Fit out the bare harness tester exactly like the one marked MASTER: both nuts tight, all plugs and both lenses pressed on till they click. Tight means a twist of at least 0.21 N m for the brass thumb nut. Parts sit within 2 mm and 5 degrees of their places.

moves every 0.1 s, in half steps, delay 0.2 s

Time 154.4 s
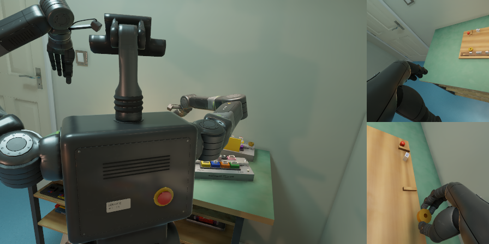C520 R492628565500600501440499580020t515529624i525565626m506564624r491541557l479540552e553564485 L403543456500600500540500408096t515512623i521394624m504394625r487393622l472396602e352535403

R499496497
hold
Ri498488497m500493498r500501499
hold
R499496496
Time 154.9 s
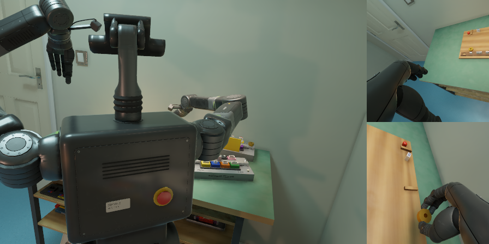C520 R492628565500600500440500580020t515529624i525565626m506564624r490542556l478542551e553565485 L403543456500600500540500408096t515512623i521394624m504394625r487393622l472396602e352535404

hold
hold
Rt503516495m500494497
hold
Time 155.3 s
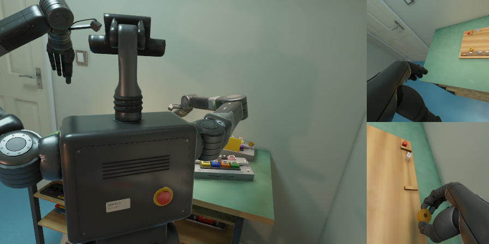C520 R492628565500600500440500580020t515529624i525565626m506564625r490542556l478542551e553565484 L403543456500600500540500408096t515512623i521394624m504394625r487393622l472396602e352534403

hold
R499498497 L499492496
Re493492502 L499484496e502490501
R499500497t503518495i497488496m500494498e489486500 L500474494e503480499
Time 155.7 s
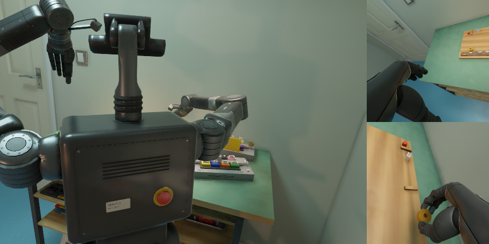C520 R492628565500600500440500580020t515529624i525565626m506564624r490542556l478542551e553565484 L403543456500600500540500408096t515512623i521394624m504394625r487393622l472396602e352534403

Re487480500 L499468496e503472497
Re485482499 L499466496e503470497
R499498497e485480499 L499460497e503466497
Re485478499 L499458497e504462495
